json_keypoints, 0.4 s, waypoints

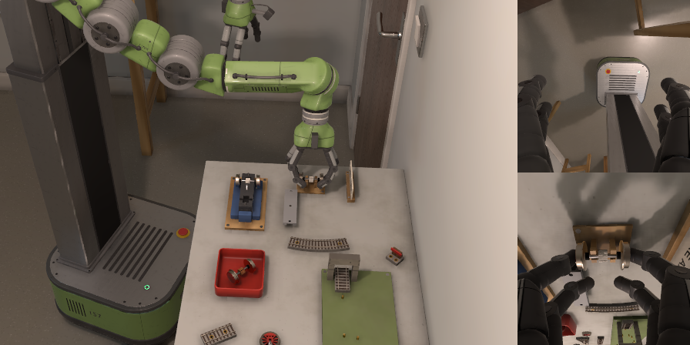R 653 -110 35, 10 -29 -95, 95 33 0, 51, tips 18 -34 146, 18 33 146, -18 20 144, -18 -20 144. L 350 169 160, 0 0 -100, 0 -100 0, 126, tips 18 74 147, 18 -74 147, -18 -74 147, -18 74 147. Base. Camera 982 -1266 1148, -28 69 -67, 93 38 1
{"right": {"points": [640.5, -75.0, 149.3, 619.5, -121.8, 35.2, 686.5, -98.7, 35.4], "thumb": [18.3, -33.8, 146.4], "index": [18.4, 33.1, 146.3], "middle": [-18.4, 20.1, 143.9], "ring": [-18.4, -20.0, 143.8]}, "left": {"points": [350.6, 169.5, 279.8, 350.3, 96.4, 159.8, 350.3, 242.5, 159.8], "thumb": [18.4, 74.0, 146.6], "index": [18.4, -74.1, 146.5], "middle": [-18.4, -74.1, 146.5], "ring": [-18.4, 74.1, 146.5]}, "base": [0.0, 0.0, 0.000]}

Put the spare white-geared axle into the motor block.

{"right": {"points": [640.5, -75.0, 161.0, 626.9, -119.4, 47.0, 679.1, -101.3, 47.1], "thumb": [18.3, -15.8, 142.4], "index": [18.4, 10.2, 140.3], "middle": [-18.4, 10.2, 140.7], "ring": [-18.4, -10.4, 140.8]}, "left": {"points": [350.3, 169.5, 279.9, 350.2, 96.5, 159.9, 350.2, 242.6, 159.8]}, "base": [0.1, 0.2, 0.000]}
